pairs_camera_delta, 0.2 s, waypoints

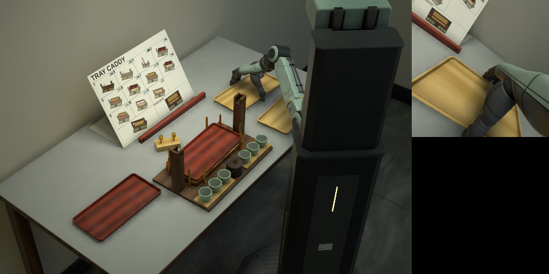R 173 -193 2541, -2 75 67, -74 -46 49, 115, tips 20 -24 141, 27 135 144, 5 134 146, -16 134 142. Base. Camera 1524, 0 -76 -65

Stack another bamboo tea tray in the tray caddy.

position x=-7 y=-14 z=-23 rotation rx=+0.0 ry=+0.2 rz=-0.1 thumb thumb_x=-1 thumb_y=+19 thumb_z=+5 index index_x=+0 index_y=-16 index_z=+5 middle middle_x=+0 middle_y=-8 middle_z=+2 ring ring_x=+0 ring_y=-3 ring_z=+1 | base forward=+0 left=+0 turn_left=+0.0
